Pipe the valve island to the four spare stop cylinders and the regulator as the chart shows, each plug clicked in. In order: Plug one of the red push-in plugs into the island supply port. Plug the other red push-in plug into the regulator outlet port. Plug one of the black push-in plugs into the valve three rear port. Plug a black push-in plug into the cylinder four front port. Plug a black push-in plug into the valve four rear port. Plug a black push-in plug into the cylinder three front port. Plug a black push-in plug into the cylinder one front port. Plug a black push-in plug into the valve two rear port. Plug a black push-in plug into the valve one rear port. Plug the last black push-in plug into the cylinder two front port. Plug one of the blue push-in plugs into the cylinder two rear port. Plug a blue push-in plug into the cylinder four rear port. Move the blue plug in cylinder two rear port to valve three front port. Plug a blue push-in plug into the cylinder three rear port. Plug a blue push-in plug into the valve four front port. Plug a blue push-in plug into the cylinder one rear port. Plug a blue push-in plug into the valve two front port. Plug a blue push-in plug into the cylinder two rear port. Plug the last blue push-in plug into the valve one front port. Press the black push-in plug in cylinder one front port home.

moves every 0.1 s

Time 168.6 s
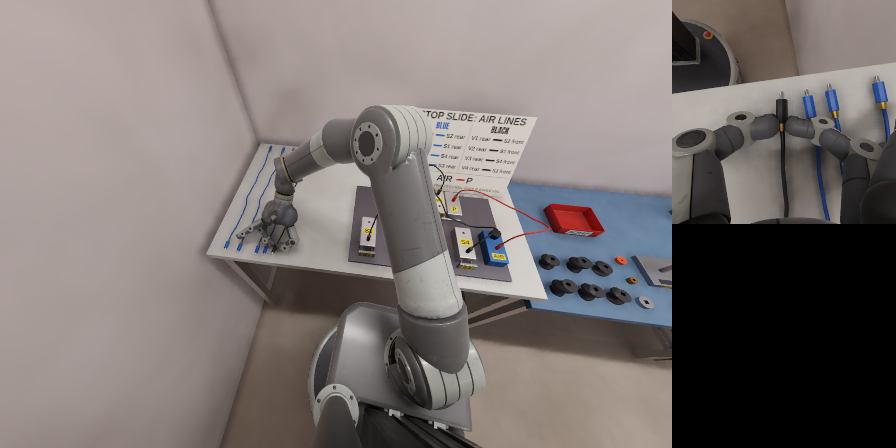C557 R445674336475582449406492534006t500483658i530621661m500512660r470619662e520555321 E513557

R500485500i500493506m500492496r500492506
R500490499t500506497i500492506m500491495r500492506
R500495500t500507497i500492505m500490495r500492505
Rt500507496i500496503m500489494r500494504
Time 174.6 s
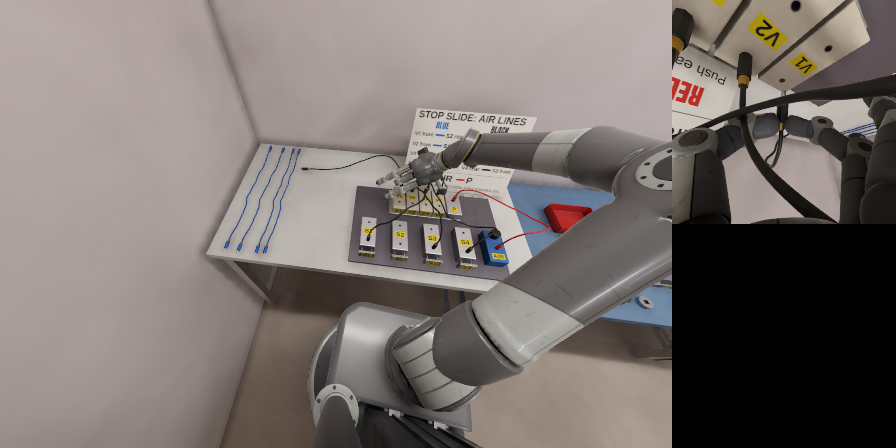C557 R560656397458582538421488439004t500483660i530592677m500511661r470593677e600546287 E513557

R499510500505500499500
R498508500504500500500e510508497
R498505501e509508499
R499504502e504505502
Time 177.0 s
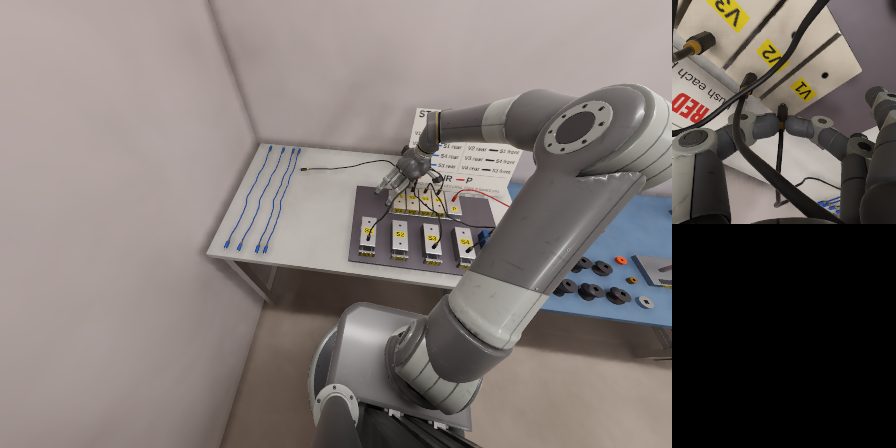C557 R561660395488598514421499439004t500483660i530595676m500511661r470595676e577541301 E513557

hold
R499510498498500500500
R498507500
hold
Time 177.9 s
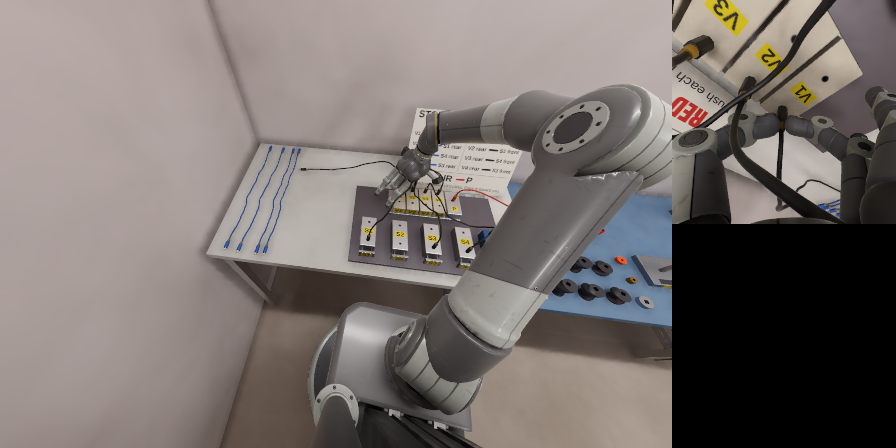C557 R561661395488598514421499439004t500484660i530595676m500511661r470595676e577541302 E513557

hold
hold
R500500500
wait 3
Rt500520486m500471479r500501499
Rt500515490i500509496m500479486r500509495
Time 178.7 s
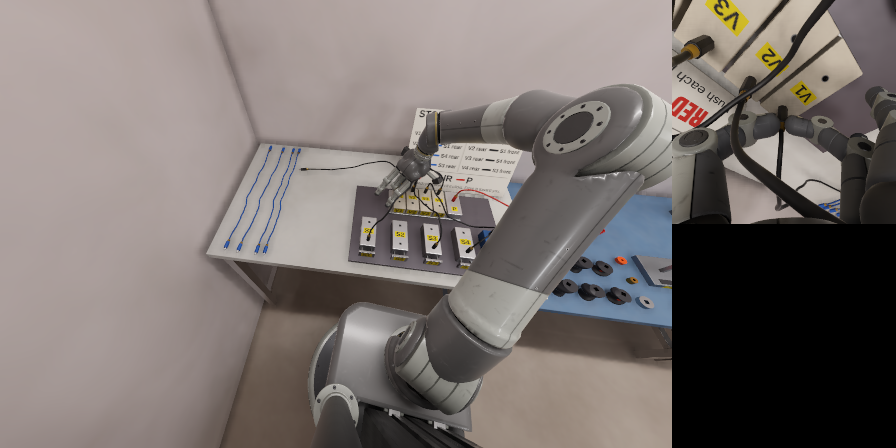C557 R561661395488598514421499439004t500484660i530595676m500511661r470595676e577541301 E513557

Rt500505495i500520489m500494494r500517491
Rt500498498i500523486m500505498r500523486
Rt500497498i500519487m500506499r500519487
Ri500513490m500506500r500515489
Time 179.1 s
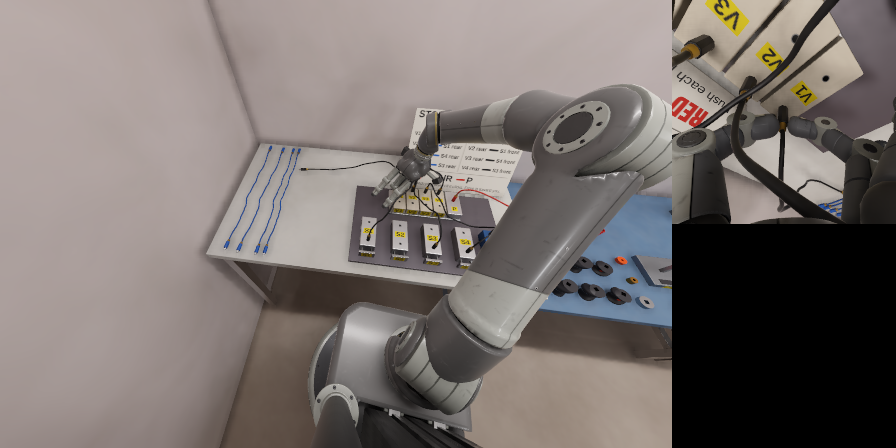C557 R561661395488598514421499439009t500482658i530619662m500515660r470618662e577541301 E513557

Ri500508493m500503501
hold
R500499499t500495500i500502498m500504500
R501495497t500495500m500505500
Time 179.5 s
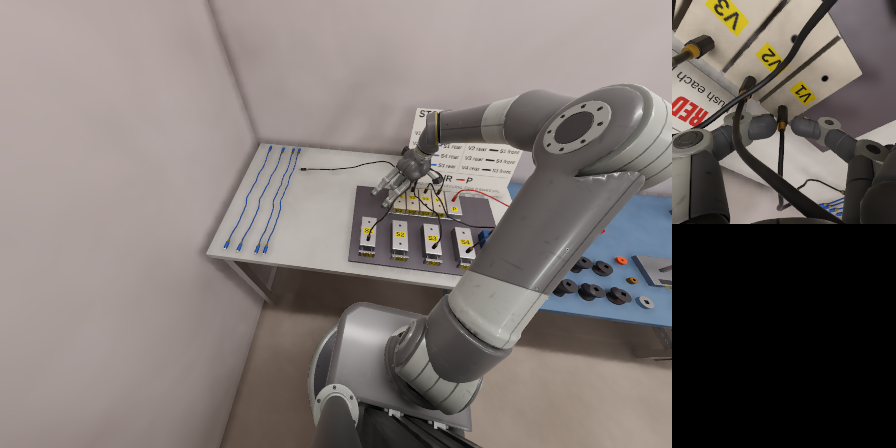C557 R561660394488598514421499439016t500479658i530624657m500518660r470624657e577541301 E513557

R502488495
R504473493500500499500
R506460491501500497500
R506452490504500494500
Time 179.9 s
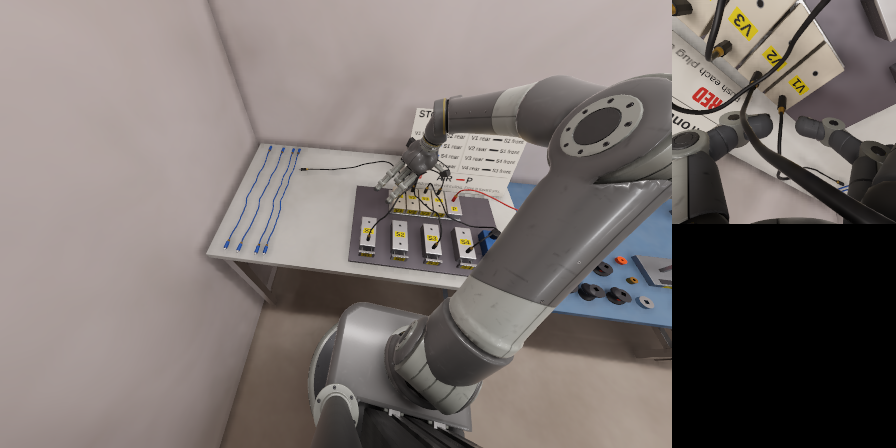C557 R563647391491598515421503439022t500476658i530625656m500522660r470624657e574535294 E513557

R505449491507500491500
R502447493509500488500
R501448494510500486500
R501448495510500485500
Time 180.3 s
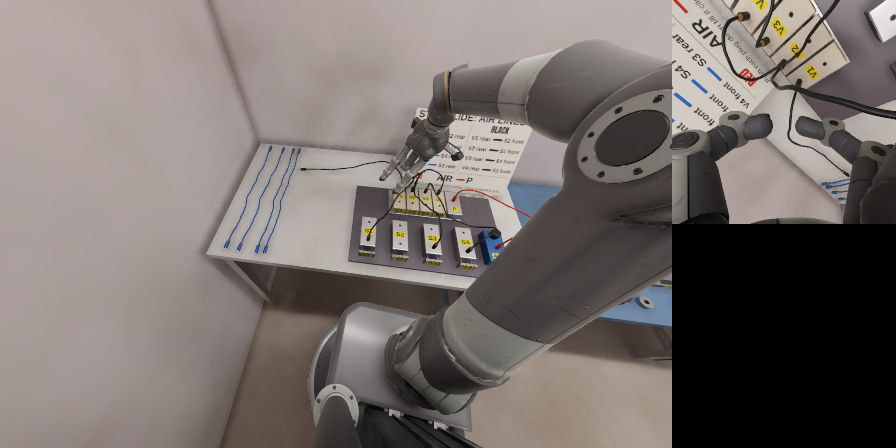C557 R565624388509595530424526441022t500476658i530625656m500522660r470624657e561524277 E513557

R500448495510501486500
R498448492508503487500
R495451488504506489500
R492462482498511494500
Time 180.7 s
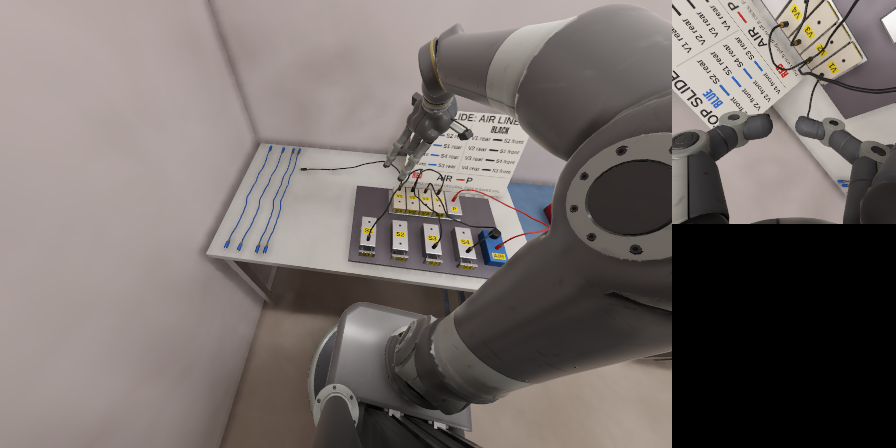C557 R564602384528588538427545449022t500476658i530625656m500522660r470624657e547520263 E513557

R490473477493515500500
R490482476491516504500
R490488476490516505500
R490492478490516507500
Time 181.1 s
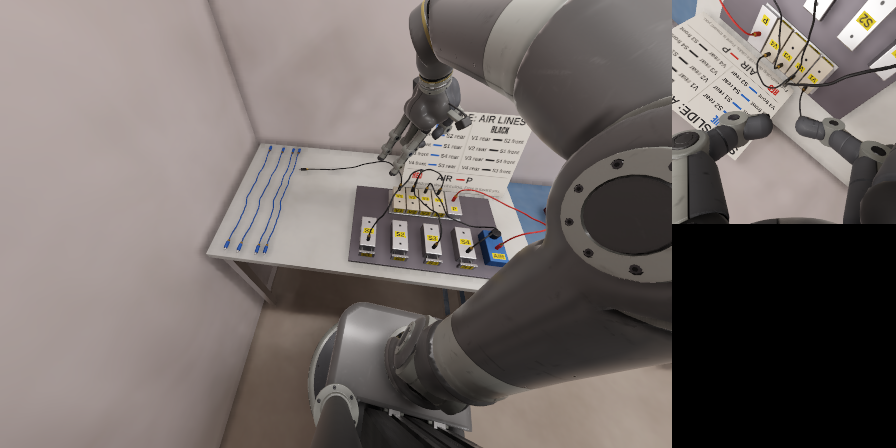C557 R560594373529594520414535463022t500476658i530625656m500522660r470624657e545519261 E513557

R490495480490516508500
R489498483491516508500
R487500486492516508500
R485503490492517508500
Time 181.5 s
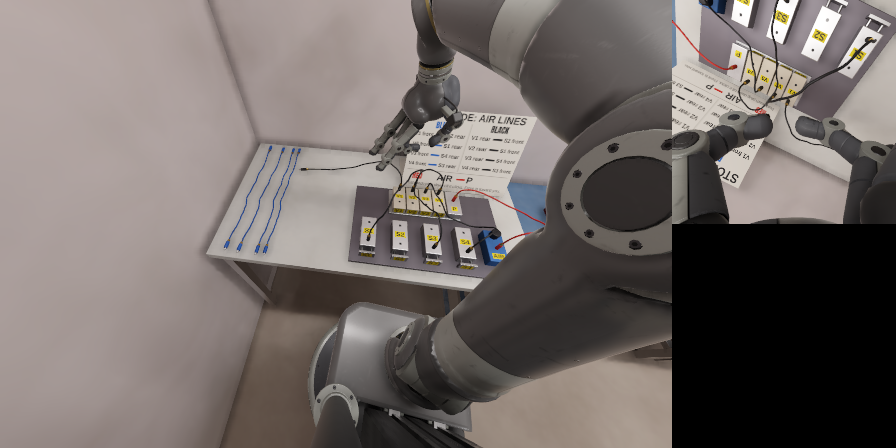C557 R554593365521598503404521482022t500476658i530625656m500522660r470624657e547520264 E513557

R484506495492517508500
R482510500493516508500
R480512503494516508500
R477514506495517508500
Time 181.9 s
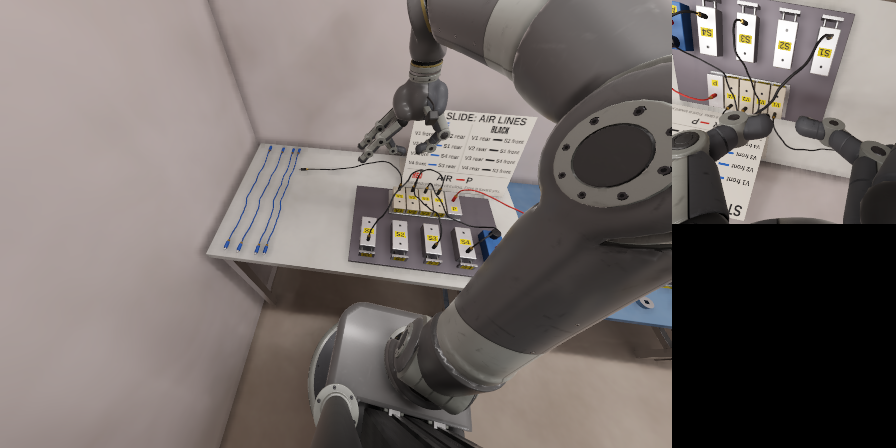C557 R545597365509599490401509505022t500476658i530625656m500522660r470624657e551522273 E513557

R475517510495517508500
R474521514495517507500
R473523518496517507500
R471525522497517507500
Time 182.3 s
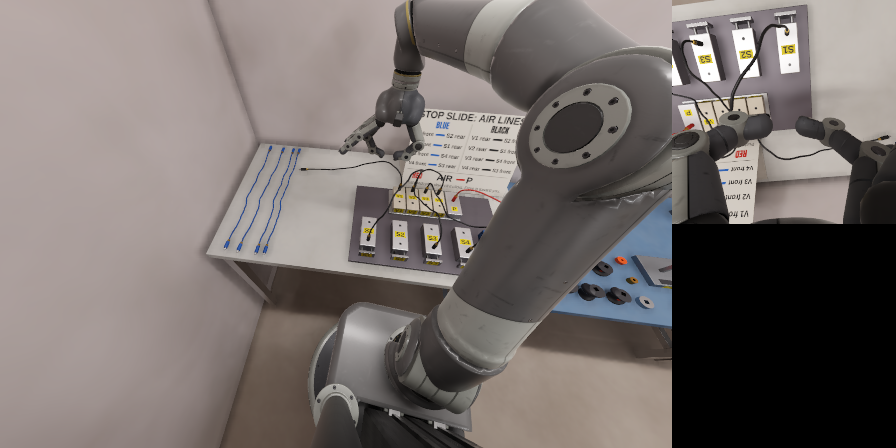C557 R533606372495598482405501531022t500476658i530625656m500522660r470624657e556527286 E513557

R470526525497517507500
R469528527497517507500e508519534
R469528528498517507500e506520532
R470527528498517506500e503520529
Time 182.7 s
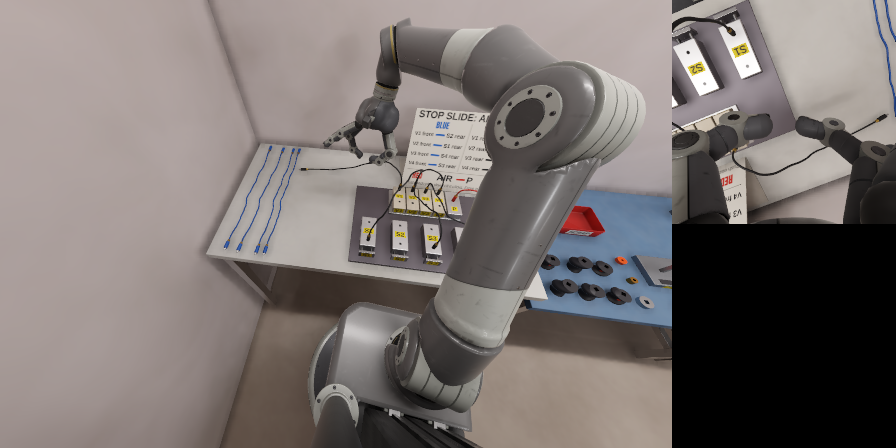C557 R519618383481596479417495555022t500476658i530625656m500522660r470624657e558535301 E513557

R471526529498518506500
R472525530499518506500
R473525530499518506500
R473524531499518506500
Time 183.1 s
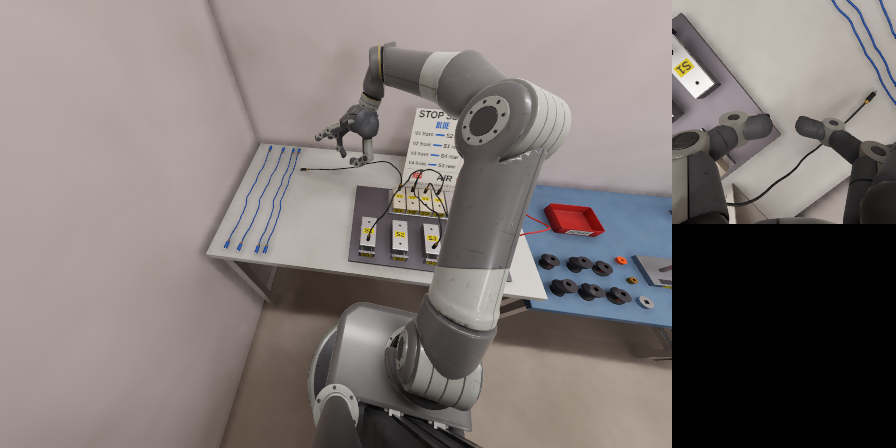C557 R506629396469593482435493576022t500476658i530625656m500522660r470624657e557545314 E513557

R474524532499518506500
R474523533499518507500
R475522533499518507500
R476522534499518506500
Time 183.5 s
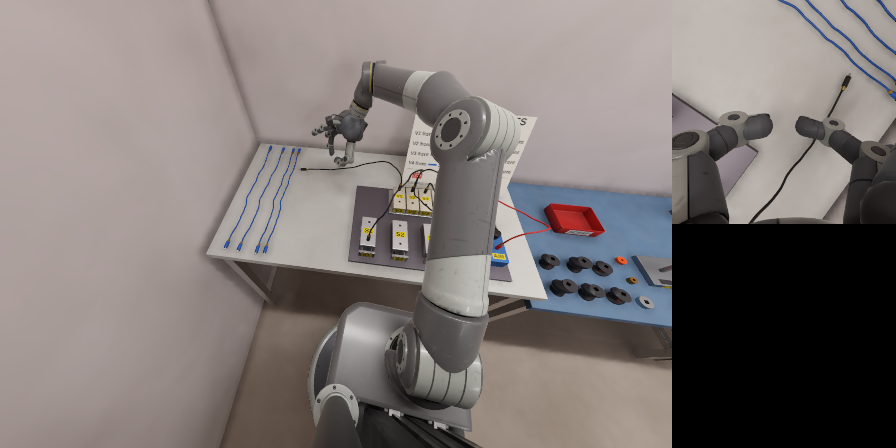C557 R494640410457589488459492591022t500476658i530625656m500522660r470624657e554556325 E513557

R476522535500518506500
R476523535500518506500
R476524535500518506500
R474527535500518506500
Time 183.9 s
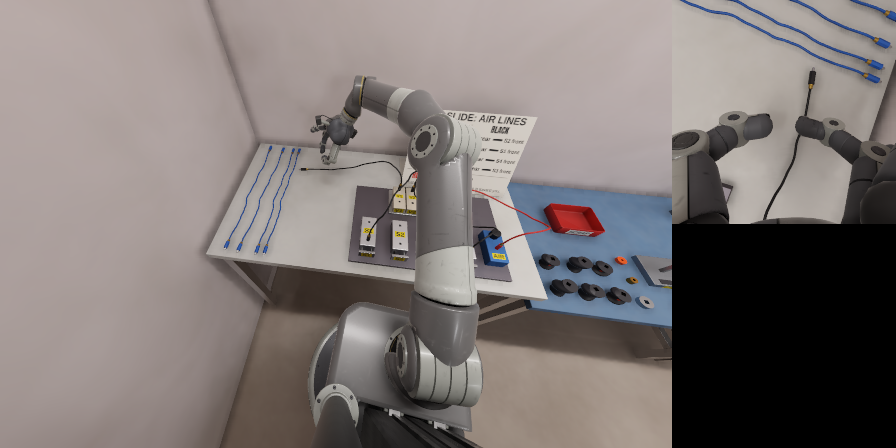C557 R483650425448586498485493599022t500476658i530625656m500522660r470624657e549568333 E513557

R474529533501517506500
R478529526501514505500
R483527519502511504500
R488522512502507502500
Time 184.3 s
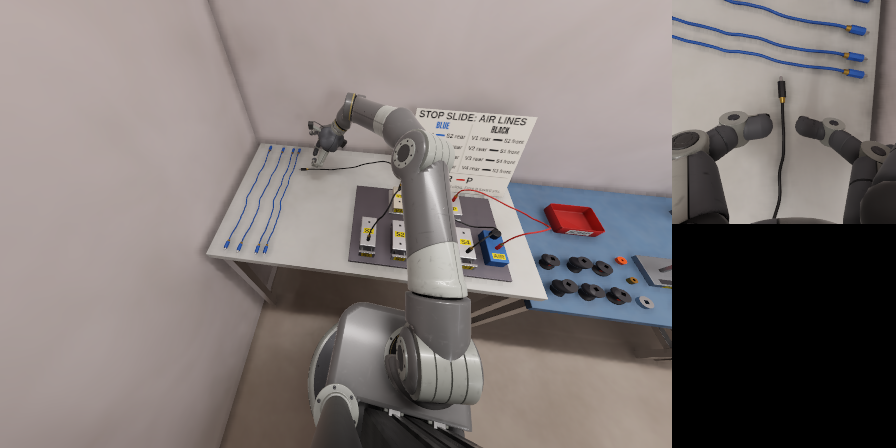C557 R473663435444582508504494600022t500476658i530625656m500522660r470624657e544579339 E513557

R492516506502503501500
R496508503
hold
hold
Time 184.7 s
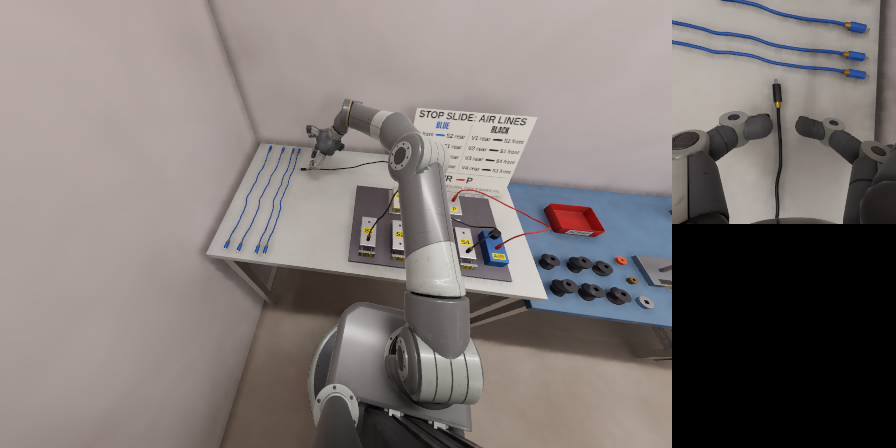C557 R472666436443582510505492600022t500476658i530625656m500522660r470624657e542582340 E513557

hold
R495504500
R489509500500500501500
R484516500
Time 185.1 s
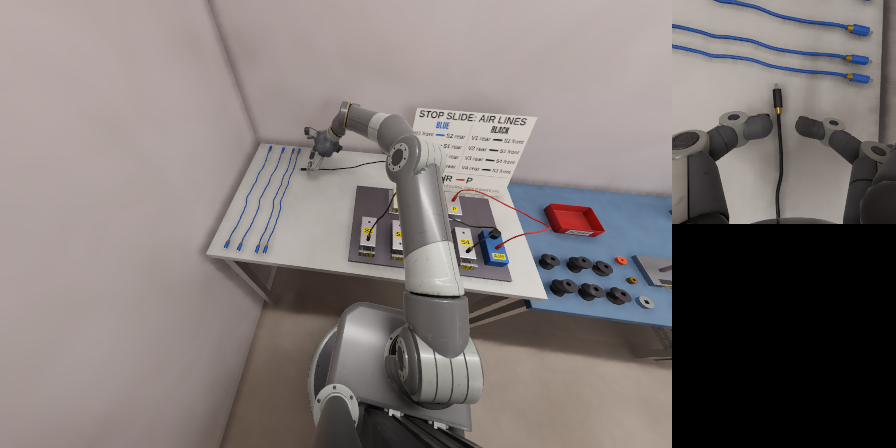C557 R469668436443581510505492600022t500476658i530625656m500522660r470624657e542583341 E513557

R484519500
R488520500
R493517501
R497512500
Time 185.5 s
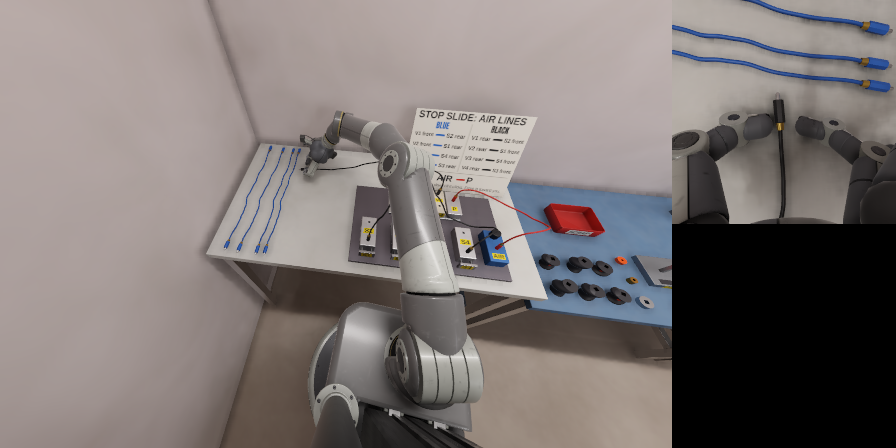C557 R464677436443581509505492600022t500476658i530625656m500522660r470624657e538589342 E513557

R499507500
R500504500
hold
hold
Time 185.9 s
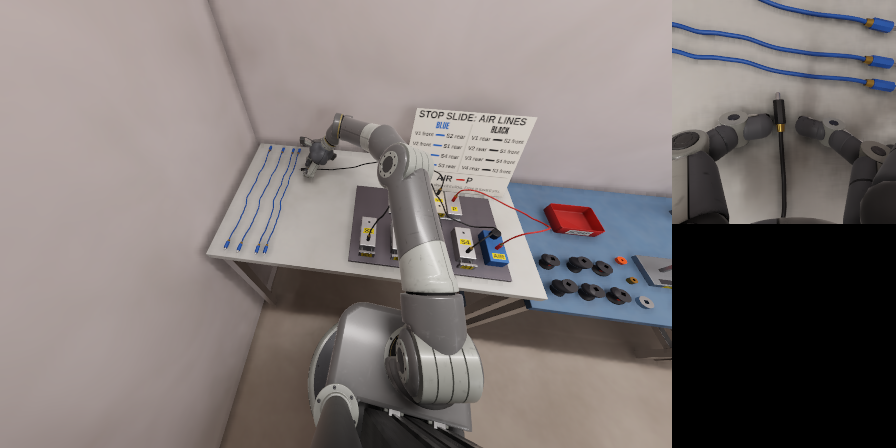C557 R464678436443581510505492600022t500476658i530625656m500522660r470625657e538590343 E513557

Rt500505500m500496500
Rt500506500m500495500
Rm500495500
Rt500504500m500495500
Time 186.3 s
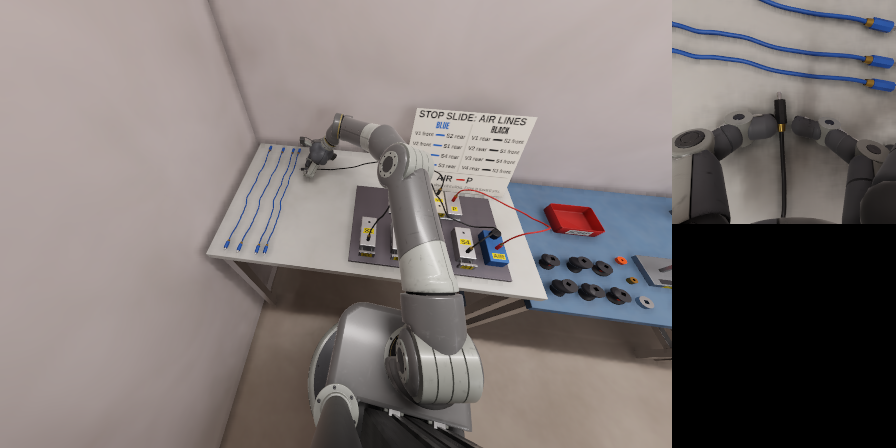C557 R464678436443581510505492600013t500481658i530625656m500517660r470625657e538590343 E513557

Rt500503500m500495500
Rt500503500m500495500
Rt500503500m500495500
Rt500504500m500495500
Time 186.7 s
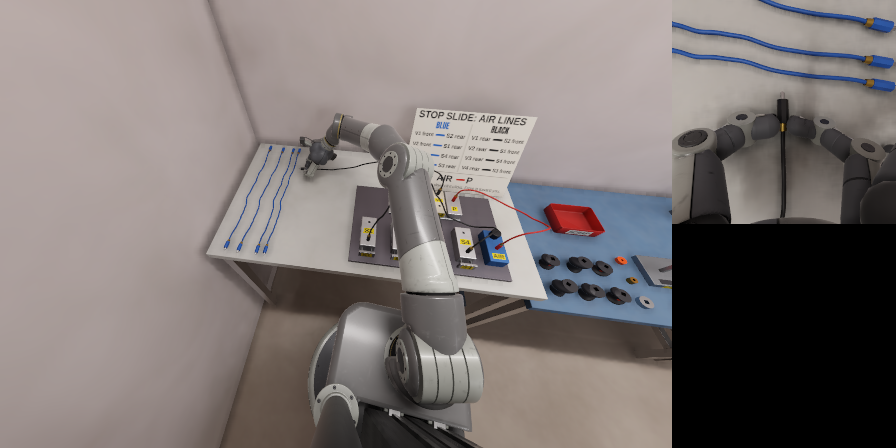C557 R464678436443581510505492600006t500484658i530625656m500513661r470625657e538590343 E513557

Rt500502498i500499501m500495497r500499501
Ri500498502r500497503
R500500500t500504497i500497503m500493496r500496503
R500496499t500504498i500496503m500494497r500497503
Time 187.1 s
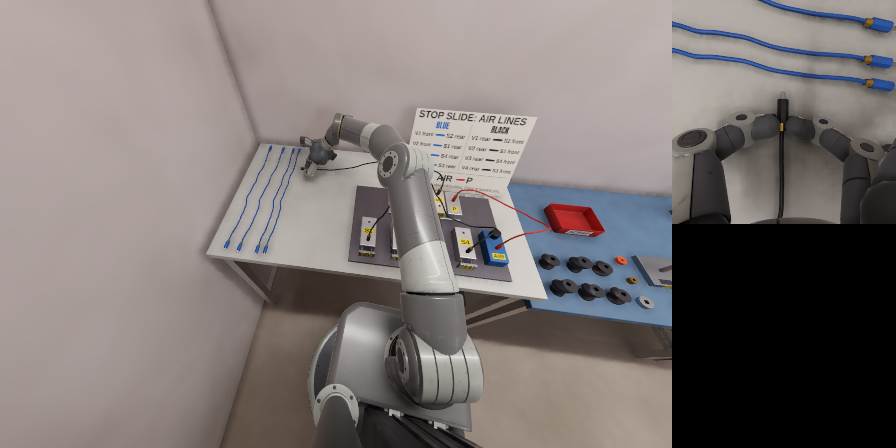C557 R464678436443581510505492599005t500483658i530623659m500512660r470623659e538590342 E513557

R500492499t500505498i500495504r500497503
R500487500i500495504m500493497r500495504
R500484500t500506497i500496503m500492496r500497503
R500483500i500495504m500491496r500496503
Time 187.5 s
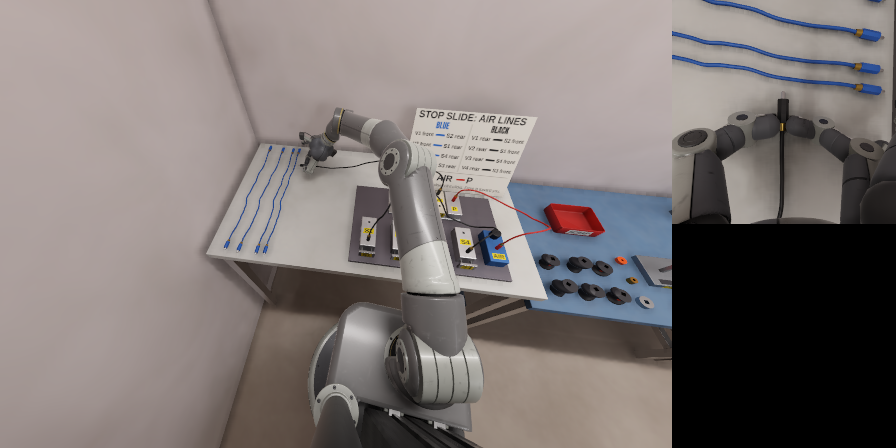C557 R464672436443581510505492600005t500484658i530617663m500512660r470616664e538587342 E513557

R500486499i500494505m500490495r500499501
R500493500t500507496i500494505m500489494r500498501
Ri500492505r500499501
Ri500492505m500488493r500498501
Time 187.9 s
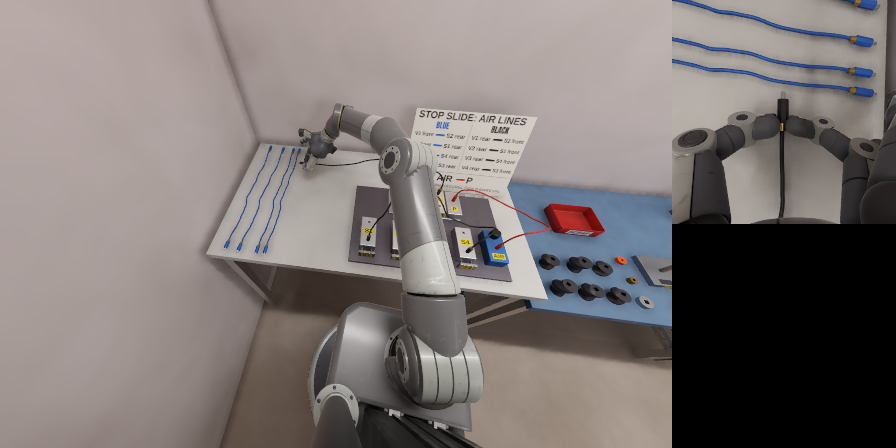C557 R464669436443581510505492600005t500484658i530609669m500512661r470614666e538585341 E513557

Rt500508495i500493504m500487493r500495503
R500498499t500509495i500492504
R501494495500499500500i500492504m500486492r500493504
R503488489501498500500i500492504r500492505
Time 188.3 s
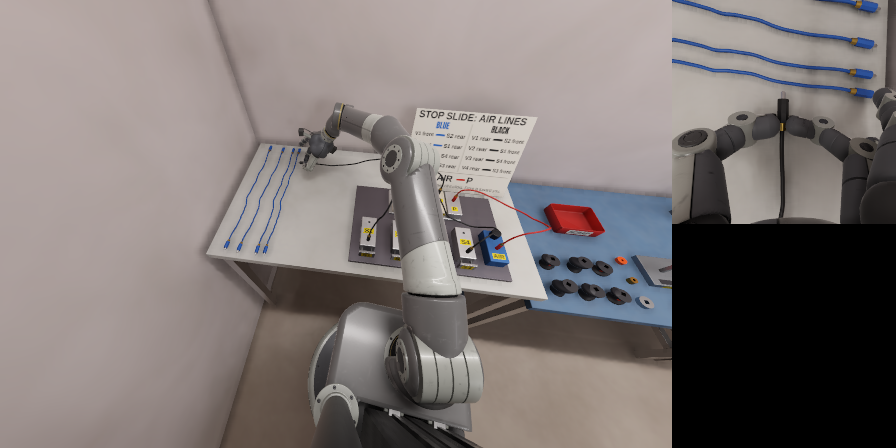C557 R464668435443581509504492600005t500484658i530600673m500512661r470607670e538584340 E513557

R506482477503496500500r500492505
R509479466504494499500i500496502r500493504
R511477458505493499500t500510494m500484491r500496502
R512478455505492499500t500511493m500482489
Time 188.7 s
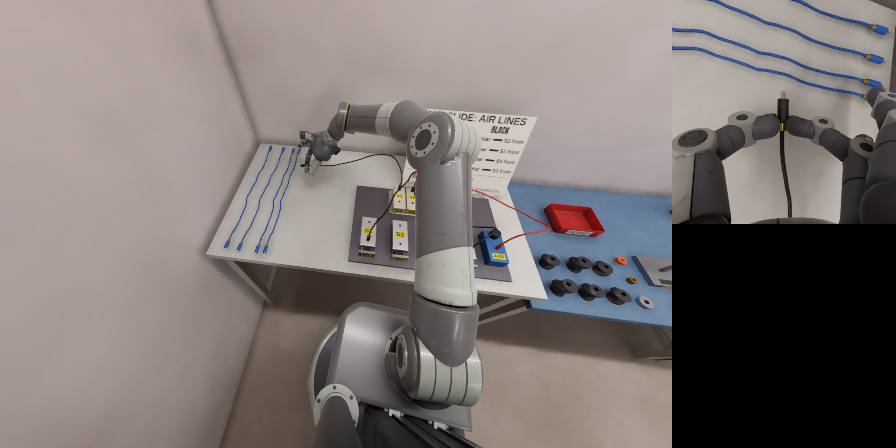C557 R468659420442581511496484599005t500484658i530596676m500512661r470599675e548566333 E513557

R512479453505491499500t500512493i500501500m500481489e527463472
R512480453505490500500t500513492i500502499m500481488e527467471
R512480452505490500500i500503498m500480488r500501499e524469469
R512480452504491500500i500504498m500479487r500502499e522471468
